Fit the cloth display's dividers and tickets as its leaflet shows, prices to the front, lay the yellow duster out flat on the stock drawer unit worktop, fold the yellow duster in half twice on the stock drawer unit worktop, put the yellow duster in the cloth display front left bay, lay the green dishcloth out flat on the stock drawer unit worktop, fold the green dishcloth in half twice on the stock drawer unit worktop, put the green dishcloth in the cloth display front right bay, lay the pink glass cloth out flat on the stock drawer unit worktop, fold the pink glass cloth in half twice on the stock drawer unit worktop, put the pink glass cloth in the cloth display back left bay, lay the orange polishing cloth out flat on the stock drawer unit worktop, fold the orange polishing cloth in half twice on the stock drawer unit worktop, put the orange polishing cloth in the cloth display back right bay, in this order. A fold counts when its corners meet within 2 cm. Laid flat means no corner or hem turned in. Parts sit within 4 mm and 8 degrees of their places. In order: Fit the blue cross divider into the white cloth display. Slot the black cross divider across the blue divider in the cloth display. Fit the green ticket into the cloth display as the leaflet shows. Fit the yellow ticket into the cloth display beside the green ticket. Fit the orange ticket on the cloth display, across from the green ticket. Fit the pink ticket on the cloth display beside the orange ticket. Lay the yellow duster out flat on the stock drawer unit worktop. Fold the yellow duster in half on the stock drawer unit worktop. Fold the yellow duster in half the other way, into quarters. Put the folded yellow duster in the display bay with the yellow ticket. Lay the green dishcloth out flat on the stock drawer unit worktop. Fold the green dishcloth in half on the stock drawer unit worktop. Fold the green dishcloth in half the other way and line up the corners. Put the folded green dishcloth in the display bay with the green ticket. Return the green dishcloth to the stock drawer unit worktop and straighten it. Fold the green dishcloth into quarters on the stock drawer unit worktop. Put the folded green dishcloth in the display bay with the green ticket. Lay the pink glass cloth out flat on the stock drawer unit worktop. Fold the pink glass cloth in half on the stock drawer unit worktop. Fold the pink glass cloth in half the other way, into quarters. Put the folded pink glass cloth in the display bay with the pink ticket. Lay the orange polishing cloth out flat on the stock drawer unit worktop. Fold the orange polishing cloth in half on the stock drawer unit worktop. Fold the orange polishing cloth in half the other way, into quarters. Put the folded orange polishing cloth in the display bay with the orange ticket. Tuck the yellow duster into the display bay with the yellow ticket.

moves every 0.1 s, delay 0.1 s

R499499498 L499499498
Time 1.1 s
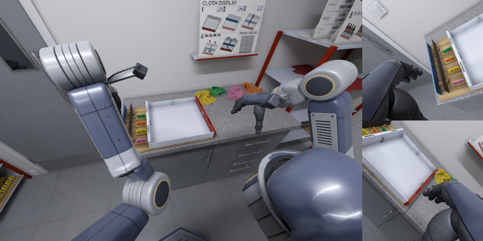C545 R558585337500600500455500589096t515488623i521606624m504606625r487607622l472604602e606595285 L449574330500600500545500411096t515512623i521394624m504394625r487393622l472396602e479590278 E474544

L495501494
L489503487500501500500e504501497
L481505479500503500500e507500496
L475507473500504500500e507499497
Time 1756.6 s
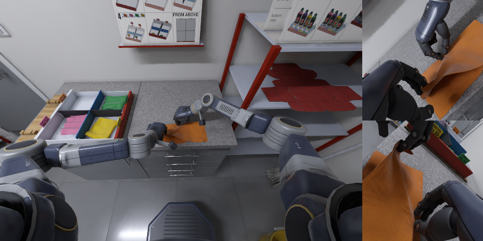C552 R499656366487599508401486509004t514537624i524556626m506556625r490540566l479539559e581590306 L477644336503599517484517403025t515473625i524433625m506434625r490460566l479461560e394590284 E500552

R500500499
Li499501500
hold
Rt500497502 L500501498
R501501499 L501503496m500499500
Rt500497501 L501505494i500501500
L501507493t500501500m500499500
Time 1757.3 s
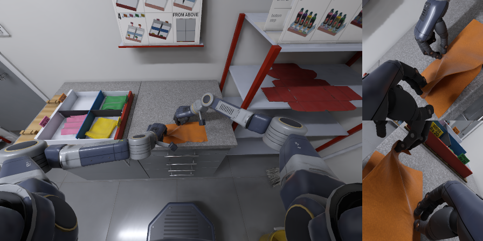C552 R499656366487599508401486509004t515538625i524556626m506556625r490540566l479539559e581590306 L477646334503599517484517403025t515473625i523433625m506433625r490460566l479461560e394591283 E500552

R500501499 L500508493i500501500m500499500
L500507493
L500506492
L500505491499500500500
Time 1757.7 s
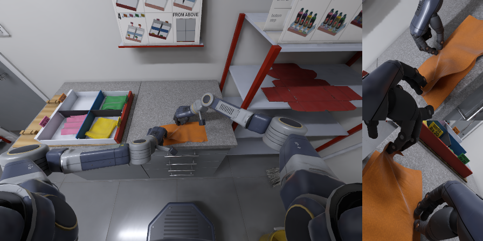C552 R499656366487599508401486509004t515537625i524556626m506556625r490540566l479539559e581590306 L477649332503599517484517403026t515474625i524432626m506433625r490460566l479461560e394593282 E500552

L500505490
L500505490i500502499
L500504490499500501500i500503499e499500500
L500503489m500499500e499499501
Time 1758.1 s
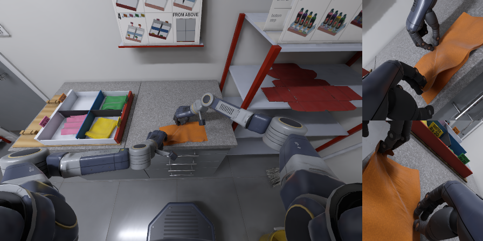C552 R499656366487599508401486509004t516537625i524556626m506556625r490540566l479539559e581590306 L477651328503599515484515402027t515474625i524430626m506433625r490460566l479461560e394594280 E500552

L500502489499500500500i499505499
L500502490499500500500i500501500
L500501490499500500500i500499500m500501500
L500500490499500500500
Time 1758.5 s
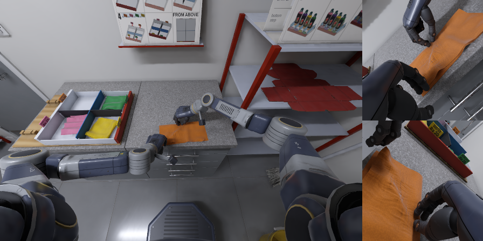C552 R499656366487599508401486509004t515537625i524556626m506556625r490540566l479539559e581590306 L477652323503599514484514402026t515474625i524434625m506432625r490460566l479461560e393595279 E500552

Rt499497500 L500499489
L501498489
L501496490
L500495491
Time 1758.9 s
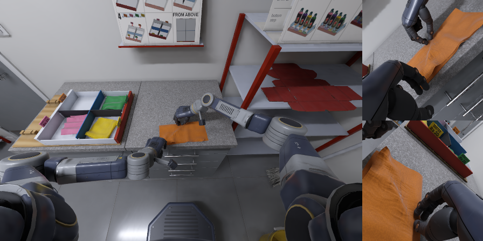C552 R499656366487599508401486509005t515537624i524556626m506556625r490540566l479539559e581590306 L477652319503599513484514402026t515474625i524433625m506433625r490460566l479461560e393595278 E500552

Rt499498501 L500494492501500500500
L500492493
L501493495
L500495497
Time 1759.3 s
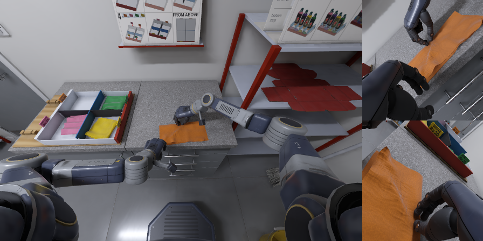C552 R499656366487599508401486509004t515537624i524556626m506556625r490540566l479539559e581590306 L477648316503599514484514402026t515474625i524433625m506433625r490460566l479461560e392595277 E500552

L501497497501500500500
hold
hold
R501496499m500501500 L498496502501502500500t500499500
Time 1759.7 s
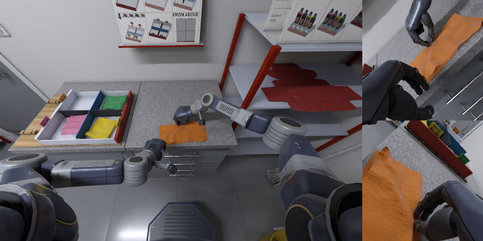C552 R499656366487599508401486509004t515537624i524556626m506556625r490540566l479539559e581590306 L477648316503599515484515402026t515474625i524433625m506433625r490460566l479461560e393596277 E500552

R501492498t499497501i500501500m500502500 L497493506502504500500i500499500
R503487497500502501500t500498500 L496490509502506500500i500501500m500501500e490482502
R507485496499505501500t501500500i500502500 L496490510503506499500t500499500i500499500m500501500e489479501
R513487494499509502500t501501499m500501500 L496491510503505499500i500501500e490482499
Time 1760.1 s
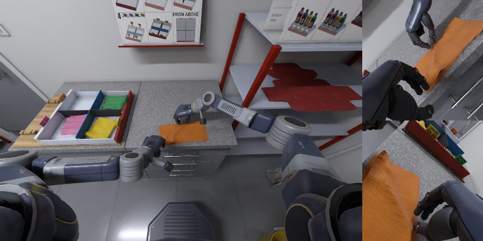C552 R500651365487599508402486513008t514534625i523557626m506558625r490540566l479539559e585588305 L475644320505598518477519404024t515473625i524433625m506434625r490460566l479461560e389589276 E500552

R516489492499511502500t501500500m500501500 L496493510502505499500
R518490491499512503500i500501500 L496495511502505499500
R518489491499512503500t500499500i500501500m500501500 L496495512502504499500i500501500m500501500
R517490491498512503500i500501500m500501500e522489488 L496494511502504499500
